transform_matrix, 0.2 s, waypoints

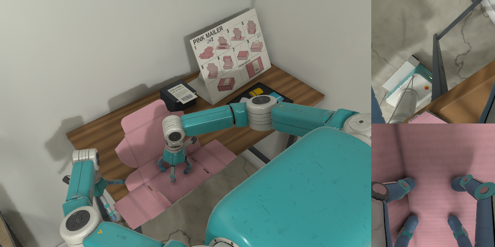R 504 -16 815, 0 1 -100, -68 73 1, 62, tips 0 -38 123, 38 0 123, 0 38 123, -38 0 123. L 574 261 807, -1 0 -100, 100 0 -1, 126, tips 0 103 101, 104 0 100, 0 -104 100, -104 0 100. Base. Camera -144 467 1841, 55 -46 -70, -64 -77 -1
right matrix: -0.729 -0.685 -0.004 0.504 -0.685 0.729 0.007 -0.016 -0.002 0.008 -1.000 0.815; gripper: 0.062; thumb: 0.000 -0.038 0.123; index: 0.038 0.000 0.123; middle: 0.000 0.038 0.123; ring: -0.038 0.000 0.123
left matrix: 0.004 1.000 -0.009 0.574 1.000 -0.004 -0.001 0.261 -0.001 -0.009 -1.000 0.807; gripper: 0.126; thumb: 0.000 0.103 0.101; index: 0.104 0.000 0.100; middle: 0.000 -0.104 0.100; ring: -0.104 0.000 0.100
base: 0.000 0.000 0.000

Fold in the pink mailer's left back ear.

right matrix: -0.731 -0.682 0.000 0.502 -0.682 0.731 0.008 -0.017 -0.006 0.006 -1.000 0.805; gripper: 0.061; index: 0.041 0.000 0.125; middle: 0.000 0.036 0.124; ring: -0.038 0.000 0.124
left matrix: 0.003 1.000 -0.005 0.547 1.000 -0.003 0.002 0.248 0.002 -0.005 -1.000 0.808; thumb: 0.000 0.105 0.099; index: 0.105 0.000 0.099; middle: 0.000 -0.106 0.098; ring: -0.106 0.000 0.098
